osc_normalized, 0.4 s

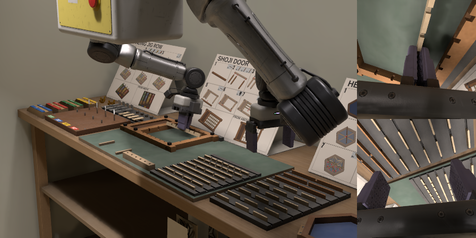R 303 -220 153, 0 0 -100, -96 26 0, 94. L 443 330 47, -26 0 -97, 97 1 -26, 5. Base. Camera -652 -1125 581, 57 78 -27, 80 -59 -1

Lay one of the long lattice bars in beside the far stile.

[0.000, 0.000, 0.000, 0.000, 0.000, 0.000, -1.00, -0.014, 0.008, -0.015, -0.003, -0.264, -0.022, 1.00, 0.000, 0.000, 0.000]
